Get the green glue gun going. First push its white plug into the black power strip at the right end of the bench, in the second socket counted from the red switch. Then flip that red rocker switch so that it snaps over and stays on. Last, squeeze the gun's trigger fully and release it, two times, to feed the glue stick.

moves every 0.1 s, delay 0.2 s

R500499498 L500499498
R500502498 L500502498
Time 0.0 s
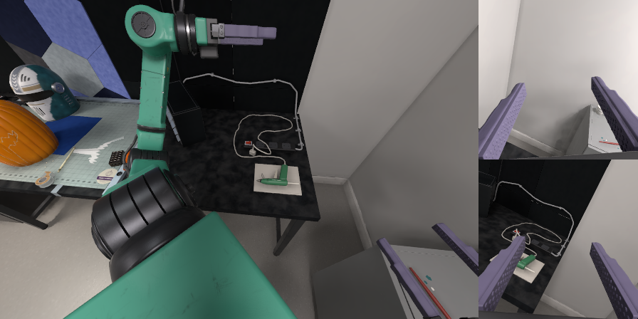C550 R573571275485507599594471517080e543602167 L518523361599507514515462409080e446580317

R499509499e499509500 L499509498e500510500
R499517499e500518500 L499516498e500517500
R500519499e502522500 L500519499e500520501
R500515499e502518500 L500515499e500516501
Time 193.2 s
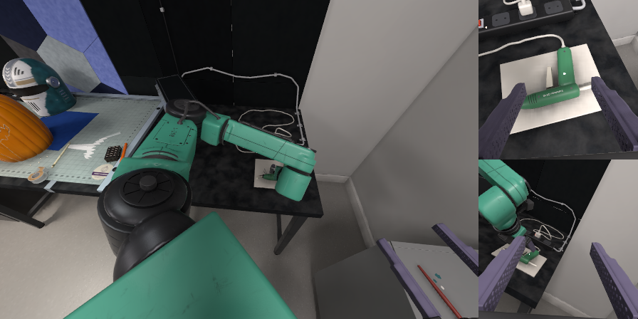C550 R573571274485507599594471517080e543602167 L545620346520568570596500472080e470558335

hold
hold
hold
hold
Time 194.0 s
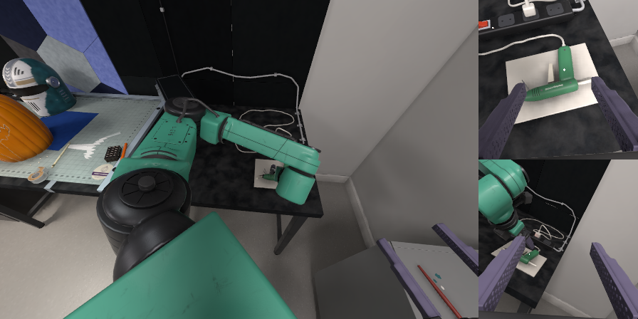C550 R573571274485507599594471517080e543602167 L544618343520568570596500473080e471558335

hold
hold
hold
hold
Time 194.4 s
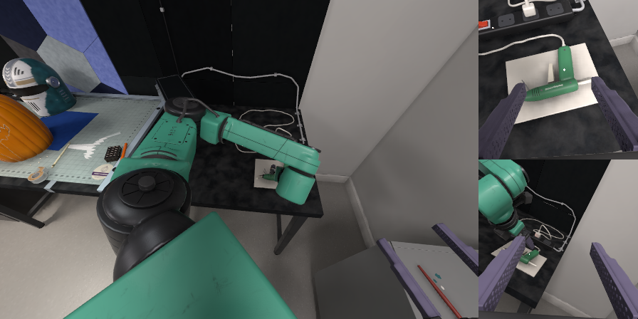C550 R573571274485507599594471517080e543602167 L544618343520568570596500473080e471558335

done
